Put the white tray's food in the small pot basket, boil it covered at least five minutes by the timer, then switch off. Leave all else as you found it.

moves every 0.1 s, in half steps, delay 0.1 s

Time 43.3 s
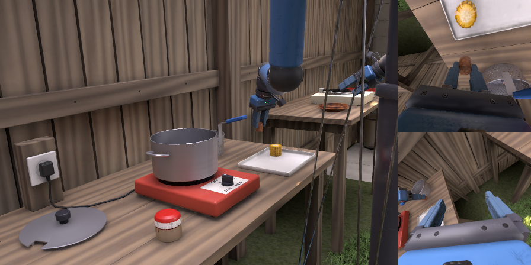C513 R652550613438557554577532555094e659521507 L554578598489594533410505456029e559520499

L410498548504512501500
L407496541502514500500
L402496533500514502500
L400496524497512504500
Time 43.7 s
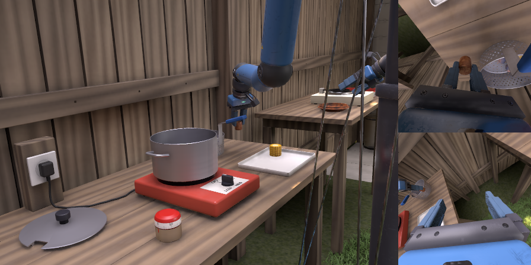C513 R652550613438557554577532555094e659521507 L533577609493593536406506465029e553518509

L397496512495512503500
L398496504493512503500
L405496501492510503500
L415496500493510503500
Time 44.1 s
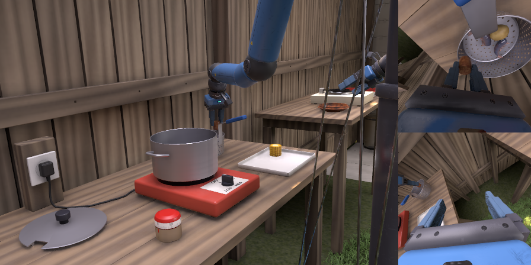C513 R652550613438557554577532555094e659521507 L511577612495594533403504475029e544513519

L433496501495508503500
L456498500495504503500
L478498499498502502500
hold
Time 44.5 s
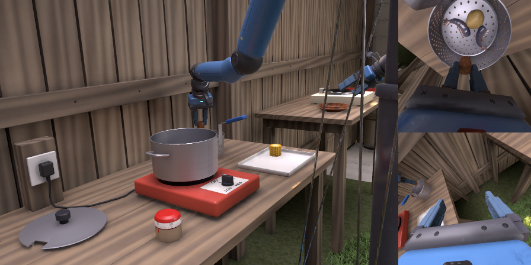C513 R651550613438557554577532555094e659521507 L496576612495595529402501480029e536508525

hold
hold
hold
hold
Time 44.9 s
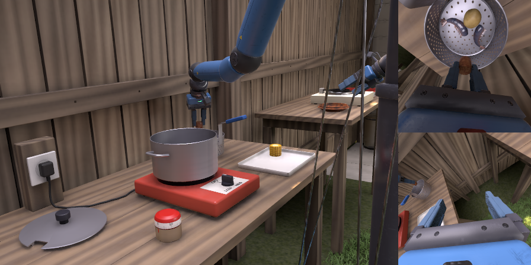C513 R652550613438557554577532555094e659521507 L495576612495596529402501481029e536508525

L500520500
L500542500
L500554500
L500558500
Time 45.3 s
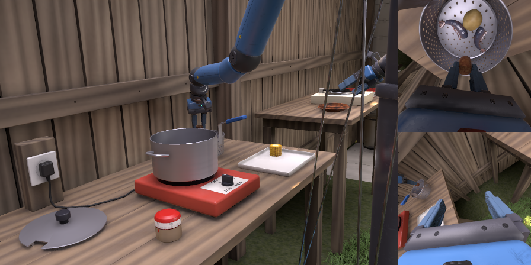C513 R652550613438557554577532555094e659521507 L495582612495596529402501481029e535507526

L500558500
L500556500
L500548500
L500536498500500502510
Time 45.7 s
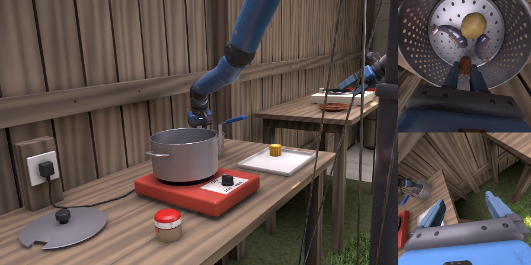C513 R652550613438557554577532555094e659521507 L495596612495596529402501481029e532502532

L500518498
L502506500500500500500
L500500500
hold
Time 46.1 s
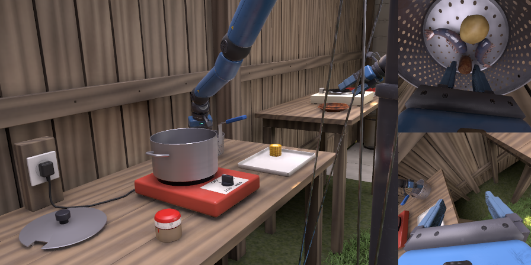C513 R652550613438557554577532555094e659521507 L495599612494596529402500481039e529498537

hold
hold
L500476500
L502450500
L512430498
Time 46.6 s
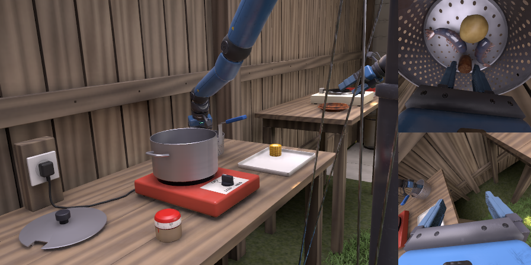C513 R652550613438557554577532555094e659521507 L495597612494596529402500481039e531500535

L522418499502502502504
L538416499504504503500
L551416499504506503506
L559416500503508505500
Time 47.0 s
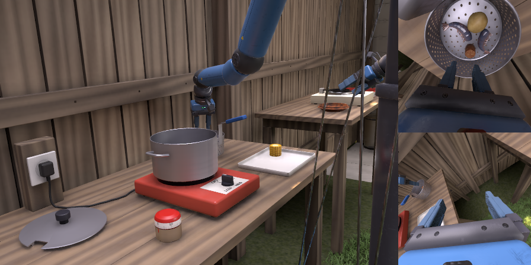C513 R652550613438557554577532555094e659521507 L501578612494595531402499482039e540511522

L561418501503506505509
L567426497504508503500
L574432492506508503503
L583448484504510503500
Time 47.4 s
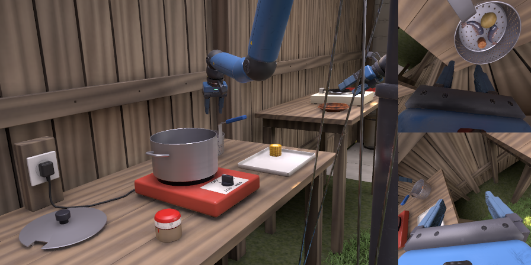C513 R652550613438557554577532555094e659521507 L513563612492594534401497487048e546514517

L589468472502510502503
L591496460500510500500
L587518454498512498500
L580536449498512498500
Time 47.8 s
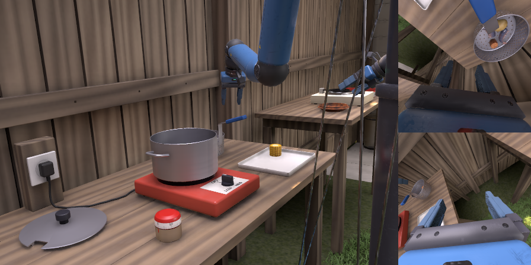C513 R652550613438557554577532555094e659521507 L534556605494593536400495496054e554519505

L574546448496510497504
L568554447496508497500
L564560447496508497500
L564562447497508495500
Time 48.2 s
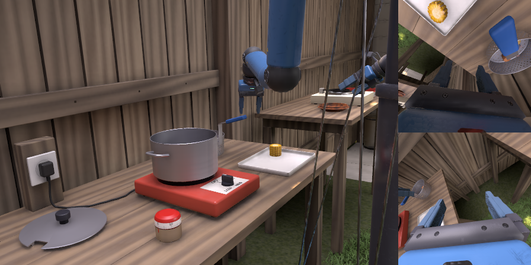C513 R652550613438557554577532555094e659521507 L551567593497594534400496503058e558521492

L562560448497508495504
L557556452496508497500
L553550455496508497500
L542540464496506497500
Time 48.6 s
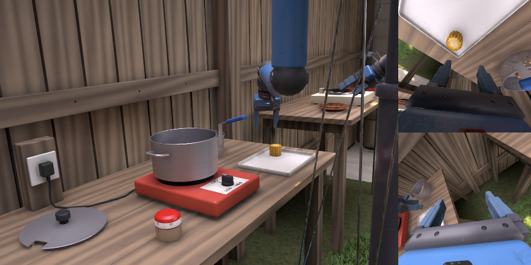C513 R652550613438557554577532555094e659521507 L562579583501595532400498508062e559522484

L530530474498504498500
L516516486
hold
hold
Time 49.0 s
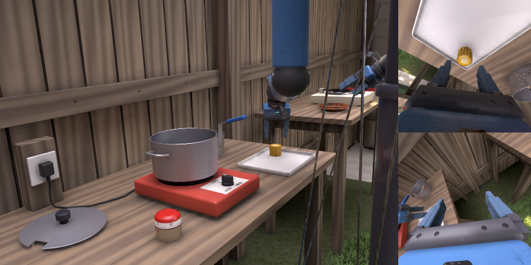C513 R652550613438557554577532555094e659521507 L570586577503595530401500511062e558522480

hold
hold
hold
L501520508
L502540514498500500500
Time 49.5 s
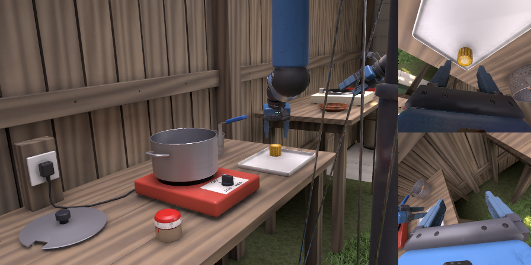C513 R652550613438557554577532555094e659521507 L569587578503595530401500511062e558522481

L502544514
L502542514500500500497
L502540512
L503532510
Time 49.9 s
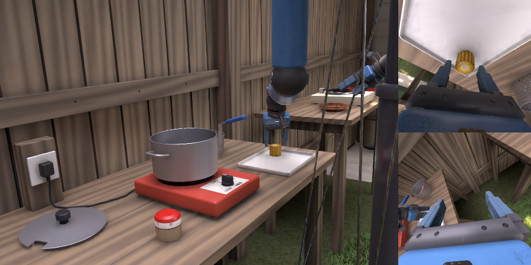C513 R652550613438557554577532555094e659521507 L570597581503595529401500511062e559522486

L501516504
L500504500
L500500500500500498497
hold
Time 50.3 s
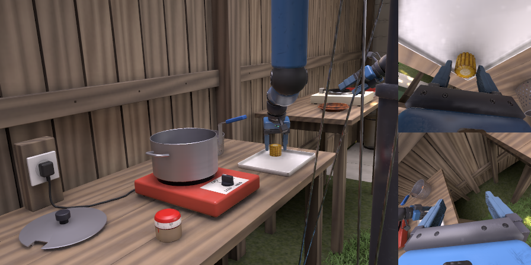C513 R652550613438557554577532555094e659521507 L570599582503595530401500512056e559521488

L500498500500500500497
hold
L500500500500500500497
hold
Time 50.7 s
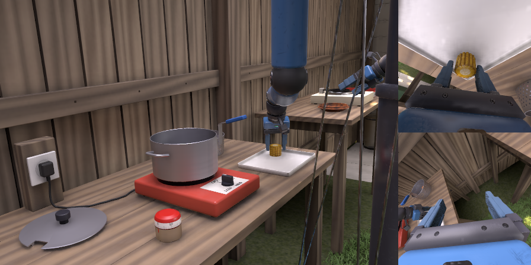C513 R652550613438557554577532555094e659521507 L570599582504595530401500512050e559521488

L500498500500500500497
hold
L500500500500500500497
hold
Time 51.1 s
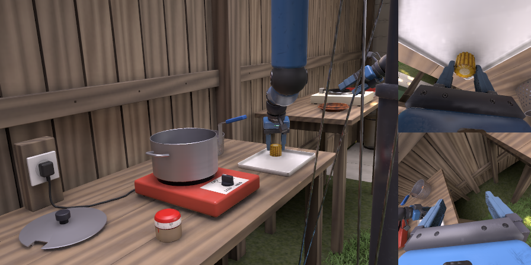C513 R652550613438557554577532555094e659521507 L570599582504595530401500512045e559521488

hold
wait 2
L500476500
L498448500
L492422503502502502500
